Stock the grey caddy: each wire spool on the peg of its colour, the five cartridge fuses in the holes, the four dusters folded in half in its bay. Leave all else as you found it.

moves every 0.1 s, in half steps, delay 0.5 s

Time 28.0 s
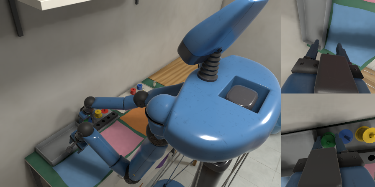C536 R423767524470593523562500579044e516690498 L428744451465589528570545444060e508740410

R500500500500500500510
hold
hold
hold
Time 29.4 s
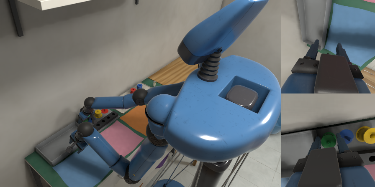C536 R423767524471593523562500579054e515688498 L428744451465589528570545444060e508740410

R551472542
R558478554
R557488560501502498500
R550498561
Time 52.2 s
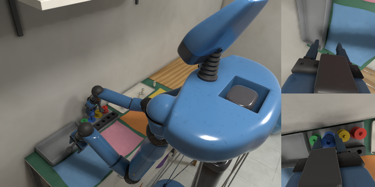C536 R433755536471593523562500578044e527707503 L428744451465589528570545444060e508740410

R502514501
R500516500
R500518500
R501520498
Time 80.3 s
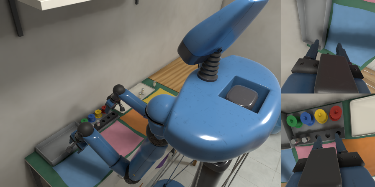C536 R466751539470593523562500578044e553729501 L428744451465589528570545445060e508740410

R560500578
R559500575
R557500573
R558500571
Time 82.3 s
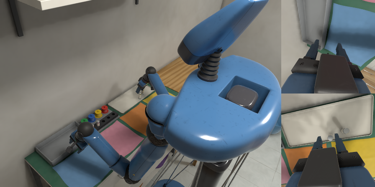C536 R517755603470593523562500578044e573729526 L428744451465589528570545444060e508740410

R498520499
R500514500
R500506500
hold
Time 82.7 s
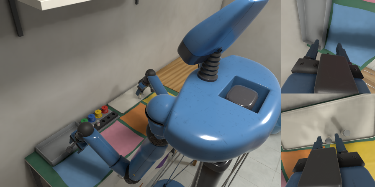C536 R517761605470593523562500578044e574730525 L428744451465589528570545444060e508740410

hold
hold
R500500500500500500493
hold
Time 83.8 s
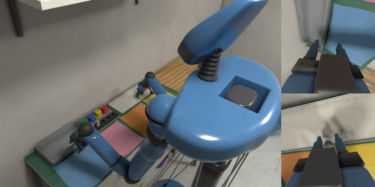C536 R516766605470593523562500578039e574730525 L428744451465589528570545444060e508740410

R500498500500500500493
hold
hold
hold
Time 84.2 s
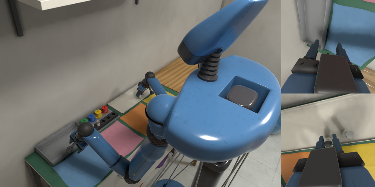C536 R516766605470593523562500578023e574730525 L428744451465589528570545444060e508740410

R502500499500500500493
R502500499500500500504
R500500500
hold
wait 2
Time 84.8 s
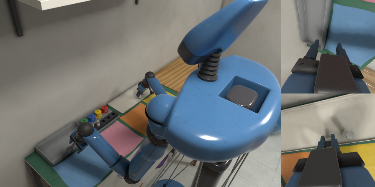C536 R516766605470593523562500578021e574730525 L428744451465589528570545444060e508740410

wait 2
R500490500
R500480500
R500472500
R500470500
R501470498
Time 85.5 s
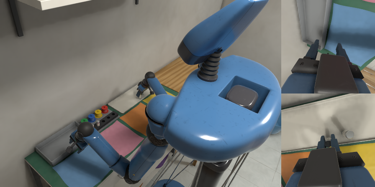C536 R516766605470593523562500578021e574730525 L428744451465589528570545444060e508740410

R499470498
R489470487
R478474472
R468480456
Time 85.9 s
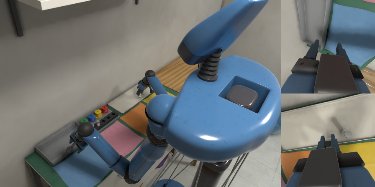C536 R516762605470593523562500578021e573730525 L428744451465589528570545444060e508740410

R460484448
R455490445
R455496443
R452500438
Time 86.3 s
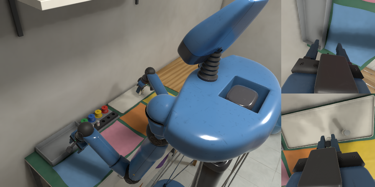C536 R515755603470593523562500578021e572729526 L428744451465589528570545444060e508740410

R447500434
R444500430
R443500427
R439500426
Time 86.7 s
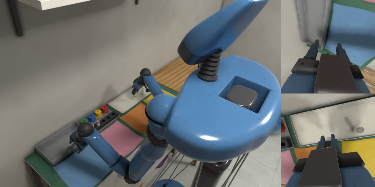C536 R506753592471593523562500578021e569730522 L428744451465589528570545445060e508740410

R439500426
R437500426
R439500426
R441498427
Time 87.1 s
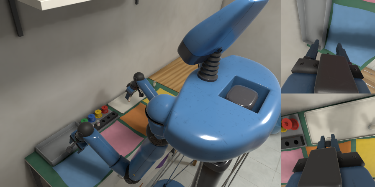C536 R494753577471593523562500578021e566732515 L428744451465589528570545444060e508740410

R442498429
R445500434
R450502437
R453500442
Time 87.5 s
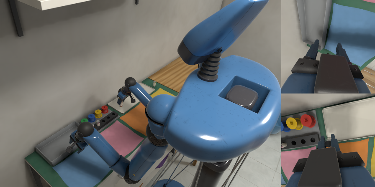C536 R480753560471593523562500578021e560731509 L428744451465589528570545444060e508740410

R458500448
R466500456
R470500463
R477508471
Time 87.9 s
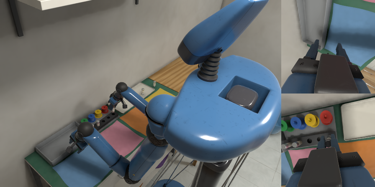C536 R467753545471593523562500578021e554729504 L428744451465589528570545444060e508740410

R481514477
R485514479
R489512485
R496508493
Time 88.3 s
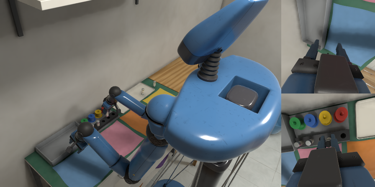C536 R458754534471593523562500578021e548727500 L428744451465589528570545444060e508740410

R499504498
hold
hold
R501498498
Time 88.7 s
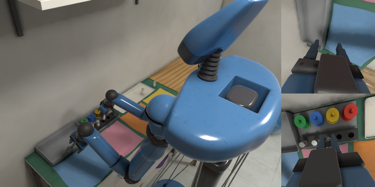C536 R454757529471593523562500578021e546726498 L428744451465589528570545444060e508740410

hold
hold
R500500500
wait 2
R500502500
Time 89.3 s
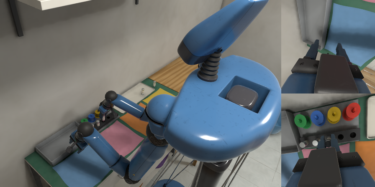C536 R454758528471593523562500578021e546726497 L428744451465589528570545444060e508740410

R500504500
R500506500
R500506500
R502508501
R502508501
R500506500
R500506500
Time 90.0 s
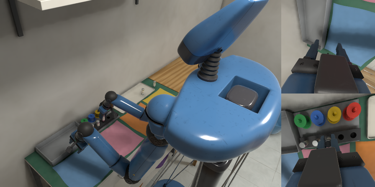C536 R454758529471593523562500578021e546726497 L428744451465589528570545444060e508740410

R500510500
R500512500
R500512500
R501512498
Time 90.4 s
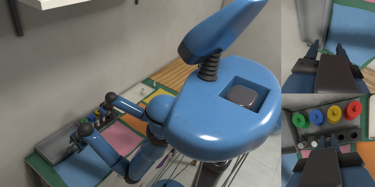C536 R454760529471593523562500578021e546726497 L428744451465589528570545444060e508740410

R501510498
R500506500
hold
R502500501
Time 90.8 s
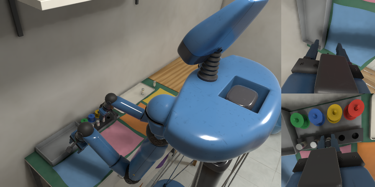C536 R454762529471593523562500578021e547726497 L428744451465589528570545444060e508740410

hold
hold
hold
R500500500500500500510
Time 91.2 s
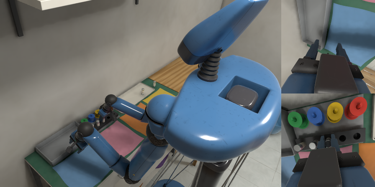C536 R454765529471593523562500578021e547727497 L428744451465589528570545444060e508740410

hold
hold
hold
hold
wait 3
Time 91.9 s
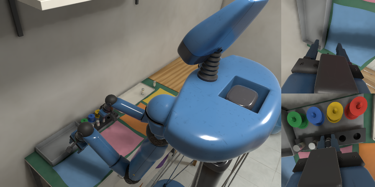C536 R454765529471593523562500578022e547727497 L428744451465589528570545444060e508740410

R502480499
R505462495
R505456495
R506458500500500500506
R512464511
R522472528500500500513
R532480544
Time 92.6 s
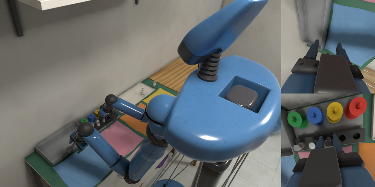C536 R454763529470593523562500578031e547727497 L428744451465589528570545444060e508740410

R542488554
R545494557
R545498557
R546500562
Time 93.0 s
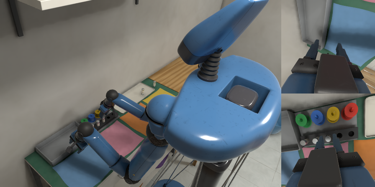C536 R456754529470593523562500578031e547726497 L428744451465589528570545445060e508740410

R551502567
R554500570
R557500575
R558500577
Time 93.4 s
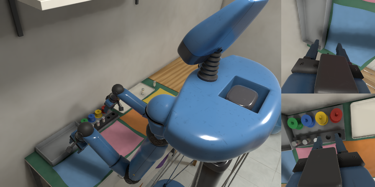C536 R464751540470593523562501579044e551728502 L428744451465589528570545444060e508740410

R560500578
R562500578
R564500581
R562500580
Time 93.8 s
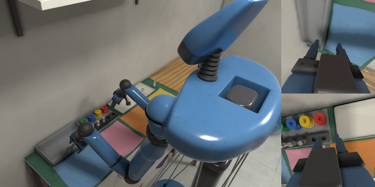C536 R475751554470593523562501579044e557730507 L428744451465589528570545445060e508740410

R560500580
R558500577
R557500575
R556500570
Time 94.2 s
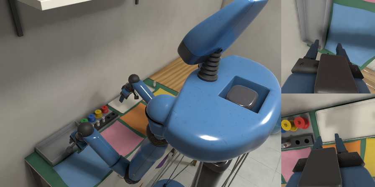C536 R489751572470593523562501579044e563731513 L428744451465589528570545445060e508740410

R553500568
R548502562
R543502557
R539500549
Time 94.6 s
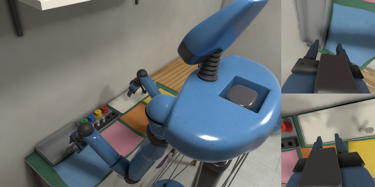C536 R502752589470593523562501579044e567730521 L428744451465589528570545444060e508740410

R534502542
R526502536
R520502528501500498500
R513510522
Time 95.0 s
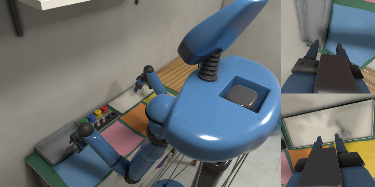C536 R514752604470593523562501579044e571728528 L428744451465589528570545444060e508740410

R508518519
R505524514
R504528509
R501530504
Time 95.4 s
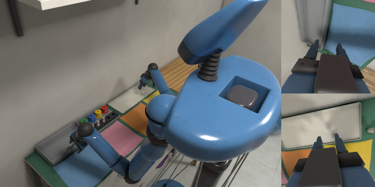C536 R521753614470593523562500579044e573725534 L428744451465589528570545444060e508740410

R499528502
R498526501
R498524501
R499520502
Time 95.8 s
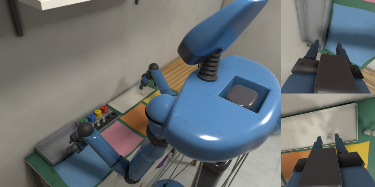C536 R523756619471593523562500579044e574724536 L428744451465589528570545444060e508740410

R500512500
R500506500
hold
hold
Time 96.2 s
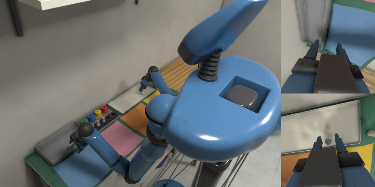C536 R523763619471593523562500579044e574724535 L428744451465589528570545444060e508740410

hold
R500498500500500500493
hold
hold
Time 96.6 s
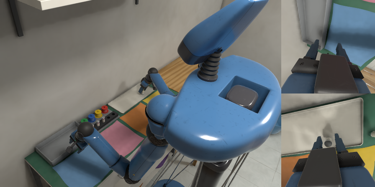C536 R523766620471593523562500579044e574724535 L428744451465589528570545444060e508740410

hold
R500500500500500500493
R500500500500500500493
R500500500500500500493
R501498498500500500493
R501498498500500500493
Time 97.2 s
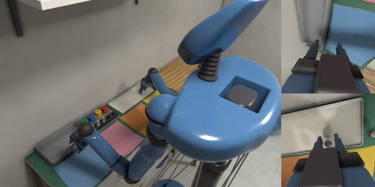C536 R523766620471593523562500579037e574724535 L428744451465589528570545444060e508740410

R500500500500500500493
hold
hold
R500500500500500500493
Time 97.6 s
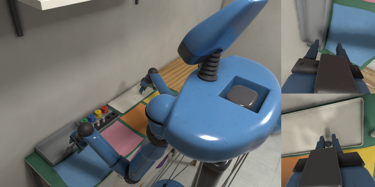C536 R523766620471593523562500579023e574724535 L428744451465589528570545444060e508740410

R500500500500500500504
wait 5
R500492500
R500482500
R500472500
R500468500
R500468500
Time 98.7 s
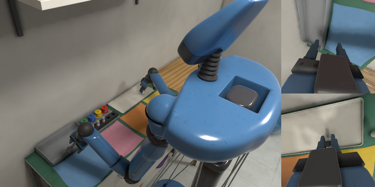C536 R523766620471593523562500579021e574724535 L428744451465589528570545444060e508740410

R499472498
R491472485
R478474472
R466478458
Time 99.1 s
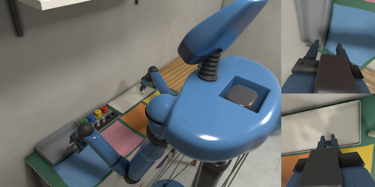C536 R523762620471593523562500578021e574724535 L428744451465589528570545444060e508740410

R460484448
R457492443
R457498443
R457500441
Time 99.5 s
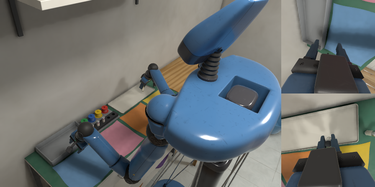C536 R521755618471593523562500578021e573723536 L428744451465589528570545444060e508740410

R454498438
R451500433
R448500431
R448500429
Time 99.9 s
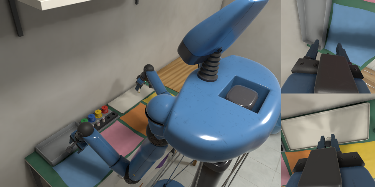C536 R512753606471593523562500578021e570726530 L428744451465589528570545444060e508740410

R446498428
R446500428
R446502428
R448500429
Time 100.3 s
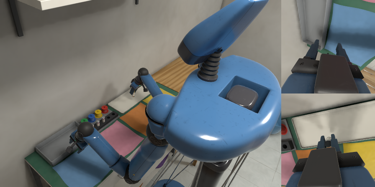C536 R502753592471593523562500578021e567729523 L428744451465589528570545444060e508740410

R448498429499500502500
R450500431
R453500434
R454500438
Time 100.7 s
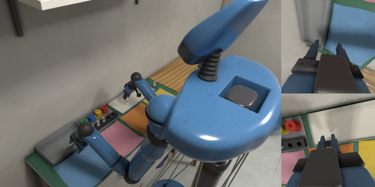C536 R488753574471593523562500578021e562730514 L428744451465589528570545444060e508740410

R457500441
R462500447
R465500454
R469500459
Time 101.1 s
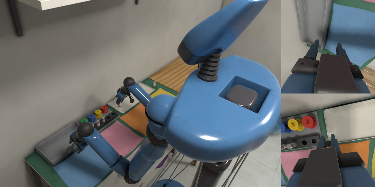C536 R478753561471593523562500578021e559731510 L428744451465589528570545444060e508740410

R474502464
R478508472
R481512477
R485514479
